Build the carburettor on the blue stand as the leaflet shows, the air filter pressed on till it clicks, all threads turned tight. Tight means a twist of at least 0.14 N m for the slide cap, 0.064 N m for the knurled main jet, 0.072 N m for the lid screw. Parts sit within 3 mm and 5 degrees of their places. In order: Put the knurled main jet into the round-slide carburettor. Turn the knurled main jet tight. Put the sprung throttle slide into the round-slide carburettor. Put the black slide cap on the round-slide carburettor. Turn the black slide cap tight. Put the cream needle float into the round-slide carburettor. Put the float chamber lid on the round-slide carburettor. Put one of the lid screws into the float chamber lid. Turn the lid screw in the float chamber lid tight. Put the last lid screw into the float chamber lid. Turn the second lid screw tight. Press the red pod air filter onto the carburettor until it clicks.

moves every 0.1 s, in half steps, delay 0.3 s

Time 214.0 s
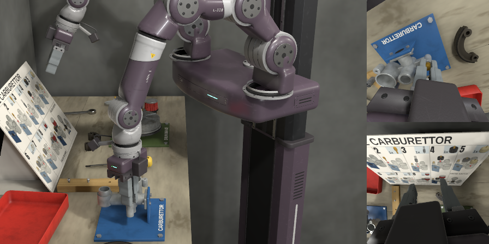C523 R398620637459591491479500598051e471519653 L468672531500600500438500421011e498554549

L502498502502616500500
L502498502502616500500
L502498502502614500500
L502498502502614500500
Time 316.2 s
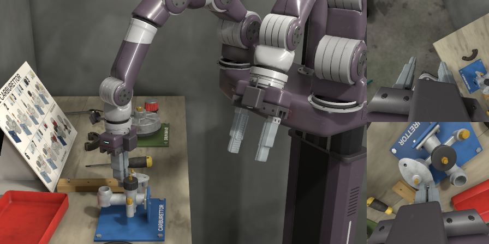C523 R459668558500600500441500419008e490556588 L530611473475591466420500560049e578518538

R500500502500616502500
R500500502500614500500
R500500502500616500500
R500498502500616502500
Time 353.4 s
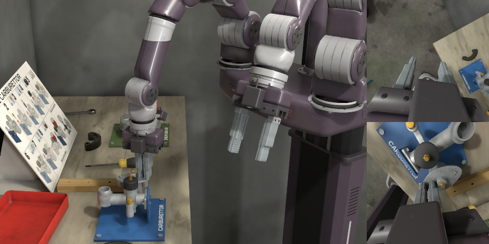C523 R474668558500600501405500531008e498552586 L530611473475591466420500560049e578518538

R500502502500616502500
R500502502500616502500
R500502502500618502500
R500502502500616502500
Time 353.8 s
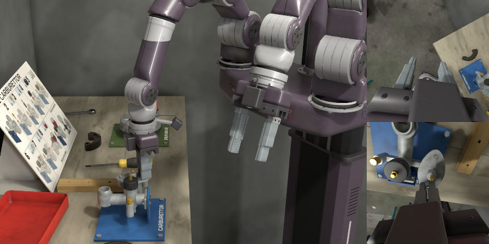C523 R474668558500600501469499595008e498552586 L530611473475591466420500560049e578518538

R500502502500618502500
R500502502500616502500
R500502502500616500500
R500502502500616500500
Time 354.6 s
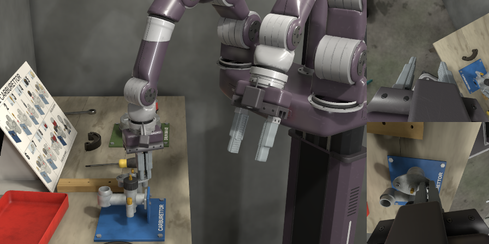C523 R474668558501600500598499522008e498552586 L530611473475591466420500560049e578518538

R500494502
hold
hold
R500494502500500500510
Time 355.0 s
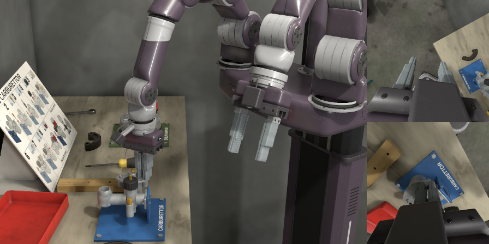C523 R474668558500600500588500452008e498552586 L530611473475591466420500560049e578518538

R500494502500500500505
R499494504500494500500
R497494503498454500500
R500498502498412500500
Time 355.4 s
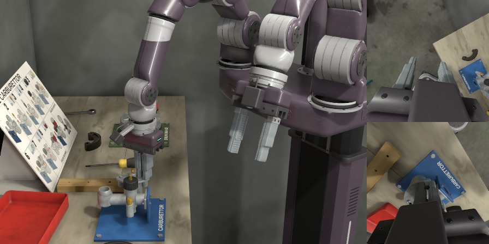C523 R474668558500600500587500451017e498552586 L530611473475591466420500560049e578518538

R502498502500390500500
R503498503500386500500
R500500502500386498500
R500500502500386498500
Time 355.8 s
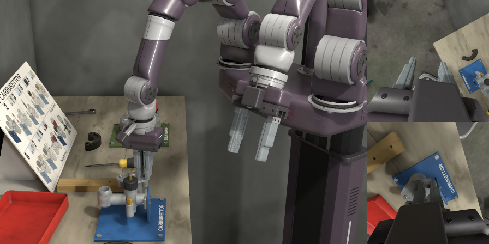C523 R474668558500600500598500481013e498551586 L530611473475591466420500560049e578518538

R500500502500386498500
R500498502498386498500
R500498502498384500500
R501498504500386500500
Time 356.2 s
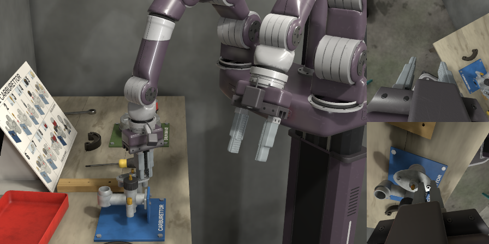C523 R474668558500600501580499560013e498551586 L530611473475591466420500560049e578518538

R503500503500386500500
R500500502500386498500
R500498502500384498500
R500498502500386500500
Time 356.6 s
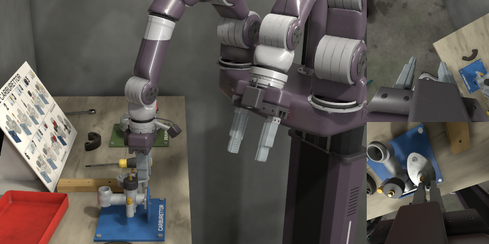C523 R474668558500600501509500600013e498551586 L530611473475591466420500560049e578518538

R500498502500386500500
R502500502500386500500
R500500500498384498500
R500500502500386498500
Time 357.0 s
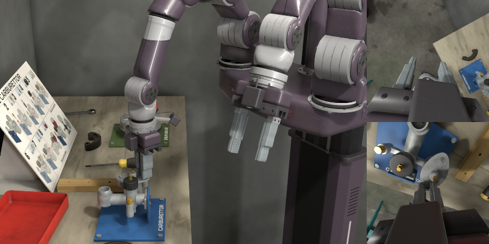C523 R474668558500600500432499574013e498551586 L530611473475591466420500560049e578518538

R500498502500386500500
R502498502500384500500
R502498502500386500500
R500498502498384498500
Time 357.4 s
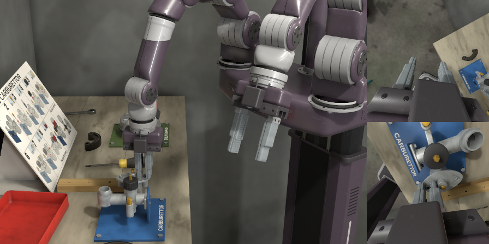C523 R474668558500600500400500500013e498551586 L530611473475591466420500560049e578518538

R500498502498384498500
R500500502500386500500
R500500502500386500500
R500500502500386498500
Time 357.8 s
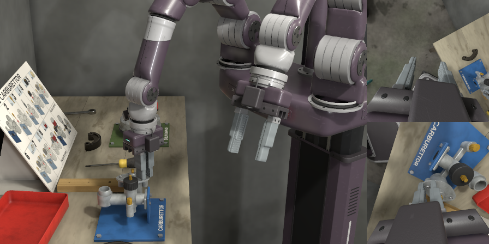C523 R474668558500600500434500425013e498551586 L530611473475591466420500560049e578518538

R501500504498386498500
R503500503498394500487
R502500502498432500500
R500498502500474500500
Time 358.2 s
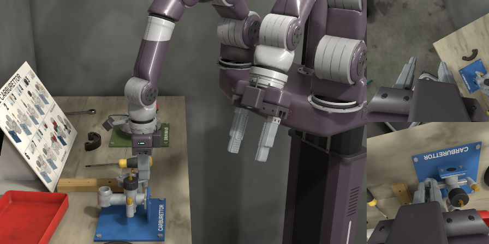C523 R474668558500600500512500401013e498552586 L530611473475591466420500560049e578518538

hold
R500498502500508500500
R500498502500548500500
R500498502500590500500
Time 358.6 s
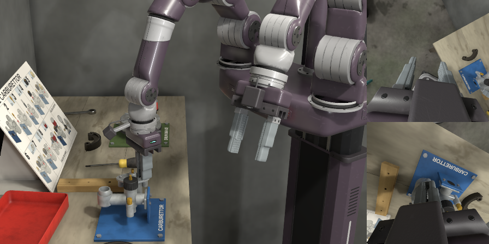C523 R474668558500600500559500419008e498552586 L530611473475591466420500560049e578518538

R500498502500610502500
R500498502502614502500
R500498502502614500500
R500498502500616500500
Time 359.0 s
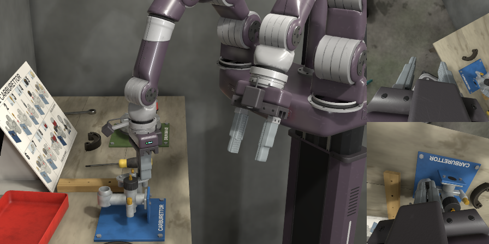C523 R474668558500600499529499404008e498552586 L530611473475591466420500560049e578518538

R500498502500616502500
R500498502500616502500
R500498502500616500500
R500498502500614500500
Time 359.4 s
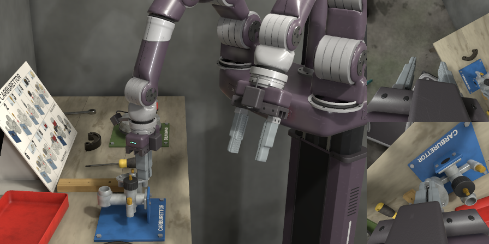C523 R474668558500600500450500414008e498552586 L530611473475591466420500560049e578518538

R500498502500614502500
R500498502500616502500
R500498502500614500500
R501498504500614500500
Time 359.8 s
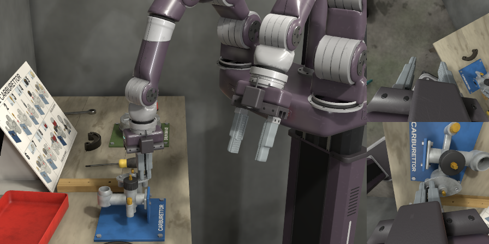C523 R474668558500600500405500470008e498552586 L530611473475591466420500560049e578518538

R501498504500614500500
R501498504502616500500
R501498504502614500500
R501498504502616500500
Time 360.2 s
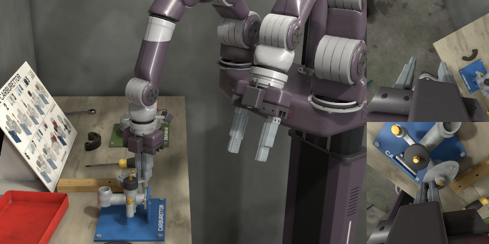C523 R474668558500600500419500559008e498552586 L530611473475591466420500560049e578518538

R501498504502616502500
R501498504502616502500
R501498504500616500500
R501498504500614500500
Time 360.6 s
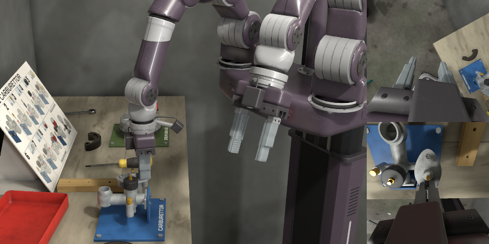C523 R474668558500600500490500599008e498552586 L530611473475591466420500560049e578518538

R501498504500616502500
R501498504500616502500
R500498502500616502500
R500498502500616500500
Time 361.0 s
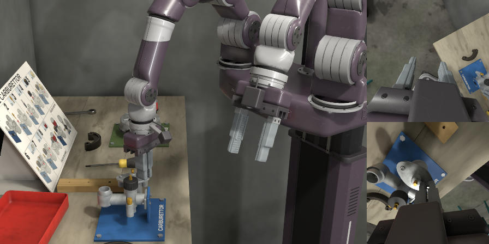C523 R474668558501600500567499574008e498552586 L530611473475591466420500560049e578518538

R500498502500614500500
R501498504502606500500
R501498504502568500500
R501498504500526500500
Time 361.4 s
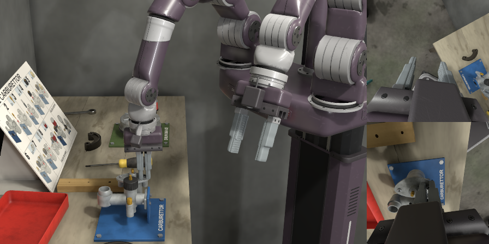C523 R474668558500600500600500499008e498552586 L530611473475591466420500560049e578518538

hold
hold
R501498504500500500510
R500498502502500500505
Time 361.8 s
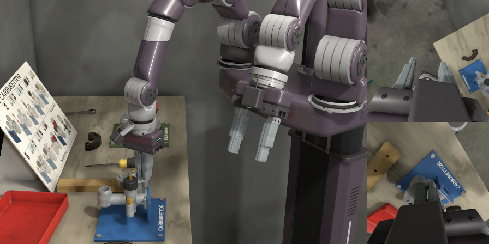C523 R474668558501600500587499451008e498552586 L530611473475591466420500560049e578518538

hold
hold
R501498504498492500500
R500498502498454500500
